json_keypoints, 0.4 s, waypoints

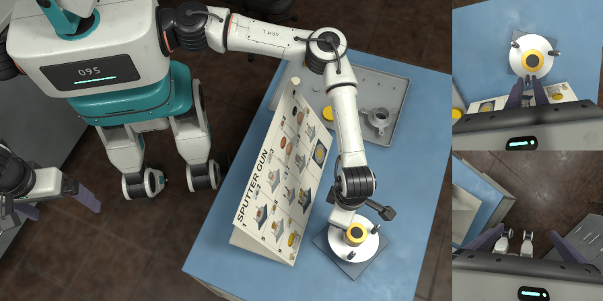R 433 -79 358, 0 0 -100, 0 -100 0, 128. L 457 541 103, 0 1 -100, 84 -54 0, 24. Base. Camera 726 337 1127, -44 -6 -89, 9 99 -12
{"right": {"points": [433.1, -79.4, 477.6, 433.1, -5.3, 357.6, 433.1, -153.3, 357.6]}, "left": {"points": [456.1, 540.2, 223.0, 475.3, 529.0, 103.0, 437.8, 552.7, 103.0]}, "base": [0.0, 0.0, 0.000]}

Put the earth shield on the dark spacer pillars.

{"right": {"points": [433.1, -79.3, 477.6, 433.1, -5.3, 357.6, 433.1, -153.3, 357.6]}, "left": {"points": [456.2, 540.0, 271.0, 475.3, 528.8, 151.0, 437.8, 552.6, 151.0]}}
